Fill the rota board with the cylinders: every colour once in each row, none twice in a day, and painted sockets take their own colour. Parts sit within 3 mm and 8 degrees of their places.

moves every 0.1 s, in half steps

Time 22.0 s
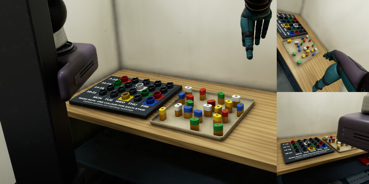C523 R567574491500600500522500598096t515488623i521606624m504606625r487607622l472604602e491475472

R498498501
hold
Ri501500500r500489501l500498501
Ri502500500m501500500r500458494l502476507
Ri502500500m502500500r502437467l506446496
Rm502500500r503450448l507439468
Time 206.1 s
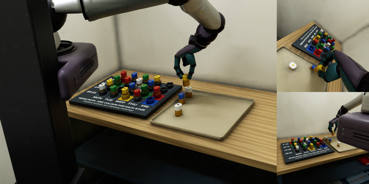C523 R532622581500600500421501561015t515532624i524562625m506561625r490543556l478542551e520528497

R420496602500488500500
R422496601501488502500
R427498594503490501500
R435504581502492499500
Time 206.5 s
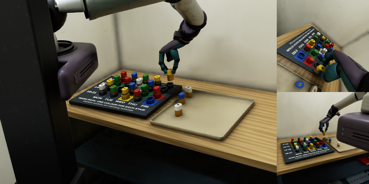C523 R519622598500600500417500555015t515532624i524562625m506561625r490543556l478542551e519529511

R446510565
R464520544500498500500
R478526526
R489524509
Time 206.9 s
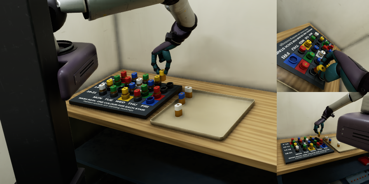C523 R513626606500600499416500554015t515532624i524562625m506561625r490543556l478542551e517532520

R495518503
R497510499
hold
hold
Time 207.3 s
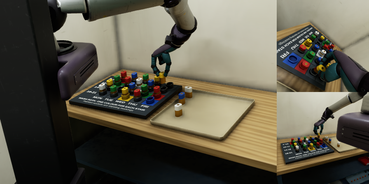C523 R513628606500600500416500554015t515532624i524562625m506561625r490543556l478542551e516534521

hold
R499510498
R497522499500498500500
R497532499
R497532499
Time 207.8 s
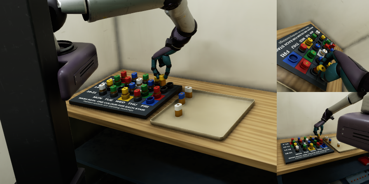C523 R513632606500600500416500554015t515532624i524562625m506561625r490543556l478542551e516536522

R499532498
R499530498
R499528498
R496526498e498526501
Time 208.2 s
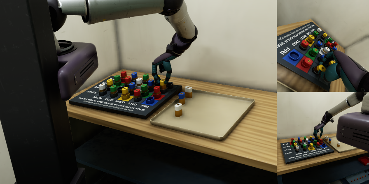C523 R513637606500600500416500553015t515532624i524561625m506561625r490543556l478542551e516540523

R496516498
R497508499
hold
hold
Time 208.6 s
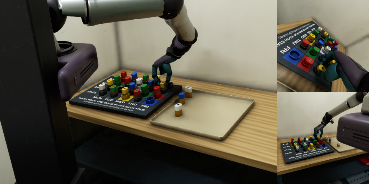C523 R513639606500600500416500554014t516531624i524561625m506561625r490543556l478542551e516542523

hold
R497502499t500507498i499497499m500497499
R497500499t499500500i499500500m500500501
R497498499t500498500i500502500m500502500
R497490499t500496500i501504500m500504500
R498474497i501505500m500505499
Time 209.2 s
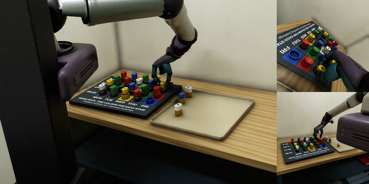C523 R513639606500600500415500553021t515528624i524564625m506564625r490543556l478542551e516542523

R500456496i500503500
R509444480t500499500m500503500r500498502l500499502
R522440463t500499500i500501500r500499504
R539452438500502500500r500498507l501498506
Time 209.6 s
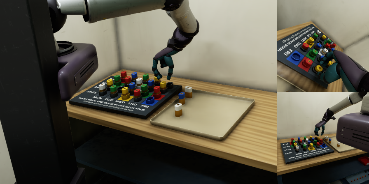C523 R515630603500600500416500554026t515526624i524567625m506567625r490542559l478541553e517536519

R553468419500504500500m500501500l501499503
R558488409500506500500i500501500r500500504l501498503
R555504411r500500502l501499503
R547516428r500500502
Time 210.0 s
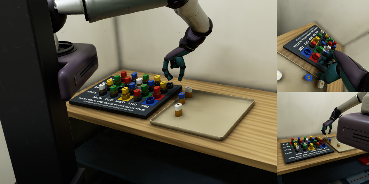C523 R526628588500600500417500556027t515526624i524568625m506568625r490541564l479539558e519532507

R532526446500502500500r500500502l500500502
R519532467
R507534481r500499501l500500501
R502526492
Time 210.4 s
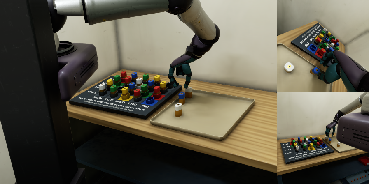C523 R529634582500600500418500557027t515526624i524568625m506568625r490540566l479539559e520535503

R501518497
hold
R497504499
hold
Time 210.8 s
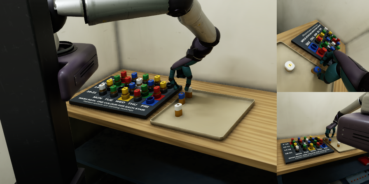C523 R530635582500600500418500557027t515526624i524568625m506568625r490540566l479539560e520537503

hold
hold
R498510497
R498520497
R498530497
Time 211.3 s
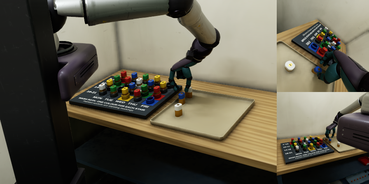C523 R529637582500600500417500557027t515526624i524568625m506568625r490540566l479539560e520538504

R497530499
R497526499
R497520499
R496512498
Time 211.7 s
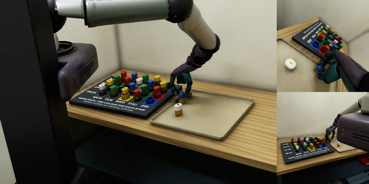C523 R529642582500600500418500557027t515526624i524568625m506568625r490540566l479539560e520542505

hold
hold
hold
Rt500504500i500497500m500496500
hold
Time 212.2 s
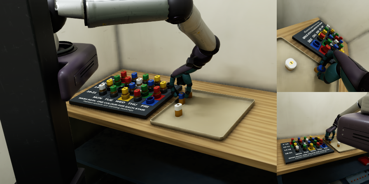C523 R529643582500600500417500556026t515526624i524567625m506567625r490540566l479539560e520542505

Rt500504500m500496500
Rt500504500i500497500m500496500
Rm500496500
Rt500499500i500497501
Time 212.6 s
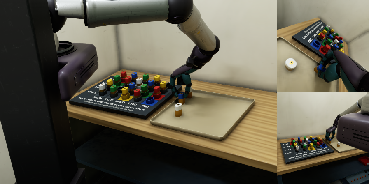C523 R529643582500600500418500557018t515530624i524564625m506563625r490540566l479539560e520542505

Ri500497501m500501500
Rt500508498i499499500m500497499l500500499
Rt501517495i499496497m500494497r500500497l501500498
Rt502521493i499494497m499491496l501500497
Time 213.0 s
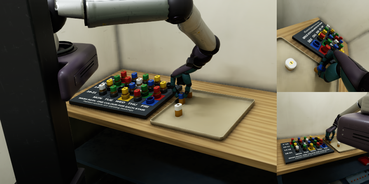C523 R529643582500600500417500557015t516532624i523563625m506562625r490540565l479539559e520542505

R499494498t501517494i499492497r500500497
R499476498t501518494i499491497m499489495r500500497l501500497e502492492
R497452499r500500497
R490424499r500500497l500501498
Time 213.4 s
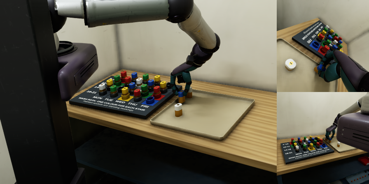C523 R530640582500600500418500557014t516533624i524562625m506562625r490540561l479539555e520541504

R478406499500498500500m500490496r500501497l500500498
R448410500
R413428501500496500500r500501498l500501498
R388454502
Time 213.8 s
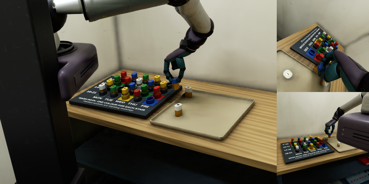C523 R522625582500600500417500555014t516533624i524562625m506562625r490541558l479539553e520528500

R379476503500496500500
R388494502i498492498r500501498l500501499
R407506502e498488504
R436518500
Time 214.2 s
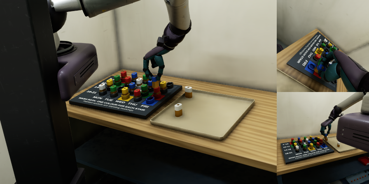C523 R503623583501600500416501554014t516533624i523563625m506562625r490542556l478541551e519521500

R460524500t500517495r499502499l500501499
R480524498
R492520498
Rt501515495i499493498m500491496
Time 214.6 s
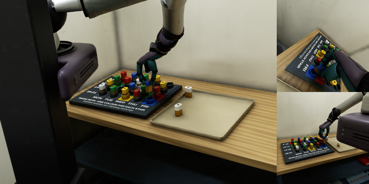C523 R498627583500600500416500554014t515533624i523562625m506562625r490543556l478542551e519523501

R498504497i499494498
Rt500513496m500492497
Ri500495498
hold
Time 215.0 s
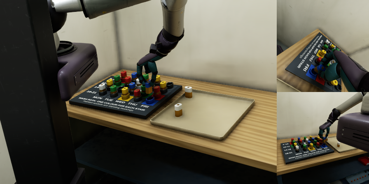C523 R498628583500600500416500554015t515533624i523563625m506562625r490543556l478542551e519524501

R497500499t500512496
R499510498
R499520498
R499530498t500514496i499495499
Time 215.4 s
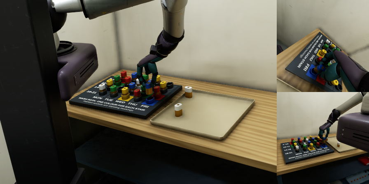C523 R498630583500600500416500554015t515532624i524562625m506562625r490543556l478542551e519525501

R496532498500498500500
R496532498
R499530498
R497528499
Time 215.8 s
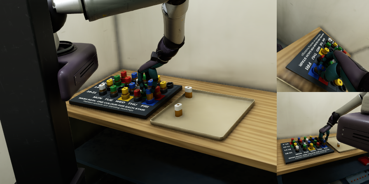C523 R498636583500600500415500553015t515532624i524563625m506562625r490543556l478542551e520530502

R497526499
R496518498t500512496i499496499
hold
Rm499493497
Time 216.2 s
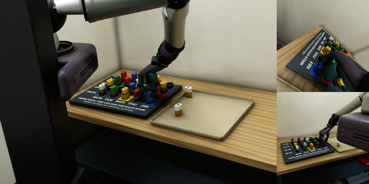C523 R498639583500600500415500553015t515532624i523562625m506562625r490543556l478542551e520532503

hold
Rt501514496m500492497
Rt501511497i500497499m500494498
R497500499t500504499i500499500m500498499
R497498499t500499500i500501500m500501500
R497496499t500497500i500503500m500503500
R499490498t500496500i500505500m500505500
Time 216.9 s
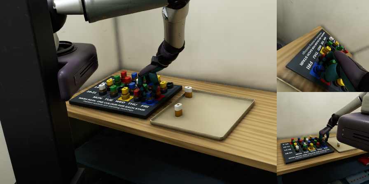C523 R498639583500600500415500553019t515529624i523563625m506563625r490543556l478542551e520532503

R499472498i500503500
R503454493500502500500t500498500
R518442477500508500500t500498500i500501500m500502500r500499502l500499501
R538442455500514500500r500498506l501498505
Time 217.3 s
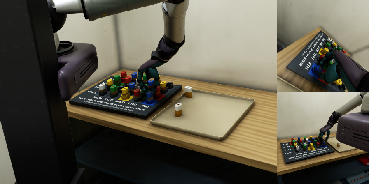C523 R499633582500600500416500555025t515526624i523566625m506567625r490543556l478542551e520527501

R562456433500520500500i500502500r500498504l501498504
R575472417500524500500r500498506l501498506
R583490410500528500500r500499505
R580502409500528500500l500500504
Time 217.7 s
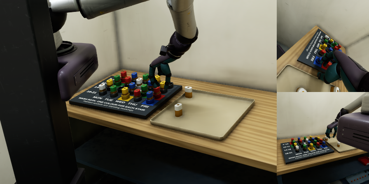C523 R512627569500600500424500565028t515525624i523568625m506568625r490540563l479539557e519522486

R570514423500522500500l500500502
R554524440500514500500r500500501
R533532463r500500501e500532474
R516536480e503532489
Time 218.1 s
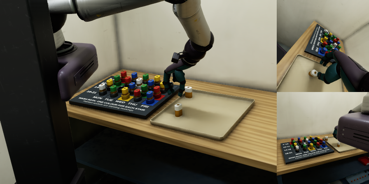C523 R522631558500600500432500573028t515525624i523568625m506568625r490540565l478539559e518525476

R506530491e502524496
R500522496e502518499
hold
R497504499
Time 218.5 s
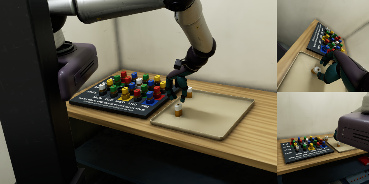C523 R523635557500600500432500573028t515525624i523568625m506568625r490540566l478539559e518528476

hold
hold
R497510499
R497522499
R499532498
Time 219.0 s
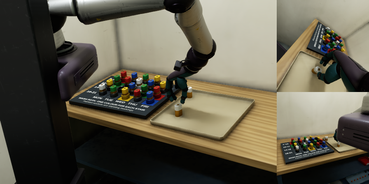C523 R523637557500600500432500573028t515525624i523568625m506568625r490540566l478539559e519530476

R499532498
R497528499
R497520499
R497512499
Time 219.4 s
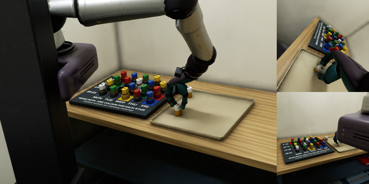C523 R523642557500600500432500573028t515525624i523568625m506568625r490540566l478539559e519534477

hold
hold
hold
Rt500505500i500496500m500496500
hold
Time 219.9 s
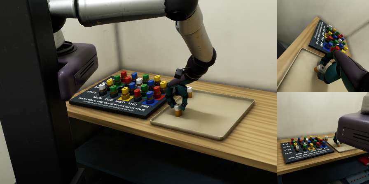C523 R523643557500600500432500573026t515526624i523568625m506567625r490540566l478539559e519534477

Rm500496500
Rt500504500i500496500m500496500
Rm500496500
Rt500501500i500496500m500501500
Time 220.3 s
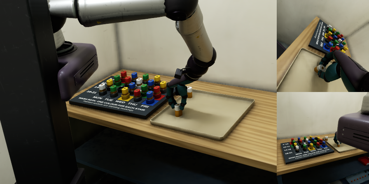C523 R523643557500600500432500573017t515531625i524563625m506563625r490540566l478539559e519534477

Rt501507498i500498499m500498499r500500499
Rt501515495i499495498m500494497r500500497l501501498
R497496499t502519494i499494498m500492497
R497478499i499492498m499492497r500500497l501501497
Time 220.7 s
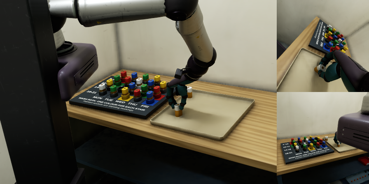C523 R523643557500600500432500573015t515533624i524563625m507563625r490540563l479540558e519534477

R498456501t502517494i499492497m499491496r500500497
R498428504l501500498
R497410514500498500500t501515494r500500497l500500498
R496412543500494500500m500492497l500500498
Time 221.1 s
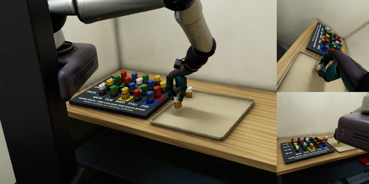C523 R523633558500600500432500573014t515533624i524563625m506563625r490540561l479540555e518526476

R494428573500490500500t502517494r500501497l500500498
R492454604500486500500
R492474619500484500500t502518494i498492498m500491497r500501498l500501498
R492486626500484500500r500501498
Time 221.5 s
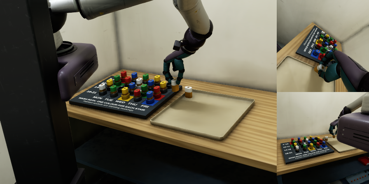C523 R523623573500600500426500568014t515533623i524563625m506563625r490541558l478540553e519523489

R490492627500484500500i498491497
R490494627500484500500m499491496r500501499l500501499
R489494625502484499500e490544615
R491496621502486499500t501516494r500501499
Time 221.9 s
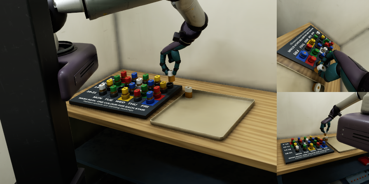C523 R521622596500600500420500560014t515533624i523563625m506563625r490542556l478542551e519528510

R491498614502486499500
R492504597
R492510578502494499500t501518494
R496520550
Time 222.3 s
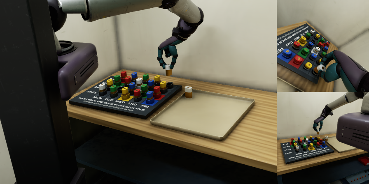C523 R520623614500600500416500555014t515533623i523562625m506562625r490543556l478542551e514536527

R496526528
R497524511
R498518504
hold
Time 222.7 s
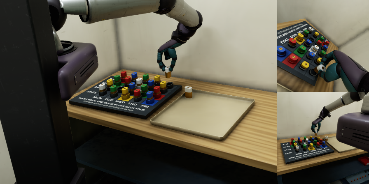C523 R520628618500600500416500554014t515533624i523562625m506562625r490543556l478542551e512540532

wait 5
R498498497
hold
hold
R498510497
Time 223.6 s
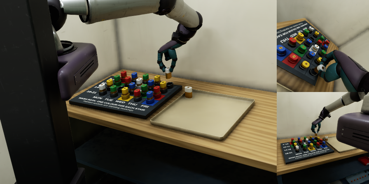C523 R520628618500600500416500554014t515533624i523562625m506562625r490543556l478542551e512541532

R498522497
R498532497
R498534497499498498500
R496530498
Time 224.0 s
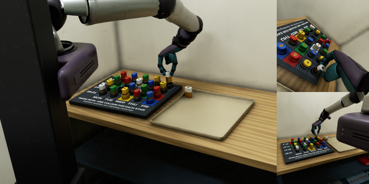C523 R520633617500600500416500554014t515533624i523562625m506562625r490543556l478542551e511544533

R496530498
R497528499500500500500
R496526498
R496518498
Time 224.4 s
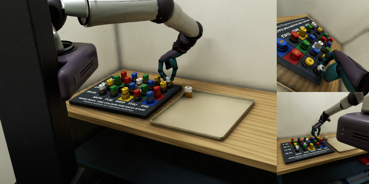C523 R520639617500600500416500554014t515533624i523562625m506562625r490543556l478542551e510548535

hold
hold
hold
R497502499t501509497i500496499m500496498
R497500499t500501500i500500501m500500501
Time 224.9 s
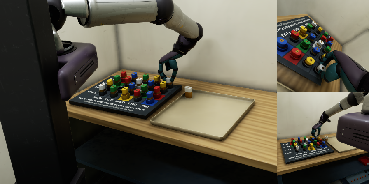C523 R520639617500600500416500554015t514532624i523562625m506562624r490543556l478542551e509549535

R497496499t500498500i500502500m500502500
R496490498t500496500i500504500m500504500
R496472498500502500500
R500454496500506500500i500501500
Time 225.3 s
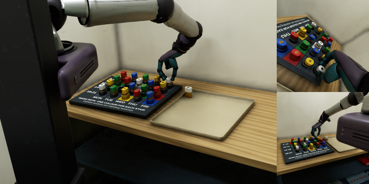C523 R520637617500600500416500554023t514528624i523566625m506566625r490543556l478542551e510547535

R505446492500518500500
R509452485500530500500t500499500r500499502l500499501
R512464481500540500500t500498500i500501500m500501500r500497503l500500503
R512476481500546500500i500502501r500498506l501498505
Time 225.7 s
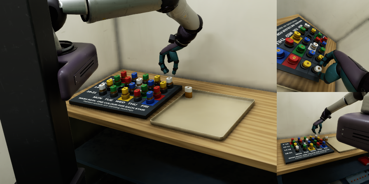C523 R522629615500600500427501569024t514527624i523566625m506567625r490540558l478541553e514538528

R512484481500548500500m500501501r500499504l501499503e520468445
R512488481500548500500t501499501m500501501l501498504e516468450
R512490481502546499500i501501500r500501504e512466459
R513492483502546499500r500500504l501499503
